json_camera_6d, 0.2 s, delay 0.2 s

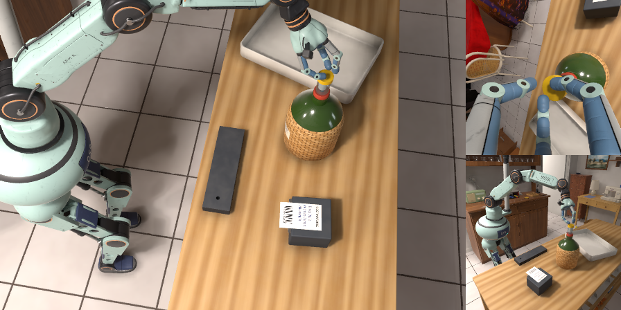R 243 -217 1298, 54 65 54, -67 -5 74, 22, tips 0 -19 145, 17 9 145, -16 9 145. Base. Camera 1381, 0 -49 -87
{"arm": {"position": [0.243, -0.217, 1.298], "rotation": [-0.504, 0.759, -0.412, -0.674, -0.047, 0.737], "gripper": 0.022, "thumb": [0.000, -0.019, 0.145], "index": [0.017, 0.009, 0.145], "middle": [-0.016, 0.009, 0.145]}, "base": [0.000, 0.000, 0.000]}

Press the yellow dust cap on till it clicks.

{"arm": {"position": [0.243, -0.217, 1.298], "rotation": [-0.504, 0.759, -0.412, -0.674, -0.047, 0.737], "gripper": 0.011, "thumb": [0.000, -0.017, 0.146], "index": [0.014, 0.009, 0.145], "middle": [-0.014, 0.008, 0.145]}, "base": [0.000, 0.000, 0.000]}
